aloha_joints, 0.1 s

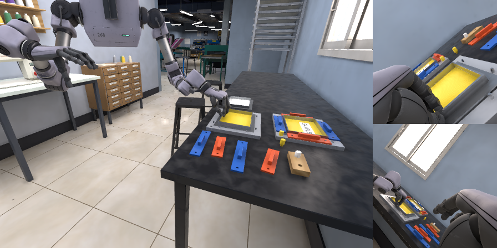R joints 21 10 117 78 -92 -40, 486 -92 1034, 11 55 -83, 17 81 56, 96, tips 15 -12 123, 26 105 124, 5 106 125, -16 106 122, -40 102 103. L joints -6 20 100 -27 -60 61, 469 482 835, 22 24 -95, -66 -68 -32, 0, tips 16 -42 124, 21 -54 126, 5 -53 125, -12 -43 56, -28 -40 51. Torso joints 450. Base. Camera 1203 101 1132, -88 24 -40, 26 97 2
[-0.102, 0.350, 1.753, -0.468, -1.056, 1.059, 0.00, 0.016, -0.042, 0.124, 0.021, -0.054, 0.126, 0.005, -0.053, 0.125, -0.012, -0.043, 0.056, -0.028, -0.040, 0.051, 0.362, 0.182, 2.049, 1.365, -1.605, -0.695, 1.00, 0.015, -0.012, 0.123, 0.026, 0.105, 0.124, 0.005, 0.106, 0.125, -0.016, 0.106, 0.122, -0.040, 0.102, 0.103, 0.450, 0.000, 0.000, 0.000]

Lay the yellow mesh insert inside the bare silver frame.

[-0.111, 0.346, 1.743, -0.496, -1.033, 1.079, 0.00, 0.024, -0.085, 0.095, 0.018, -0.022, 0.106, 0.005, -0.027, 0.106, -0.012, -0.042, 0.056, -0.027, -0.039, 0.051, 0.362, 0.181, 2.049, 1.365, -1.606, -0.696, 1.00, 0.015, -0.012, 0.123, 0.026, 0.105, 0.124, 0.005, 0.106, 0.125, -0.016, 0.106, 0.122, -0.040, 0.102, 0.103, 0.450, 0.000, 0.000, 0.000]
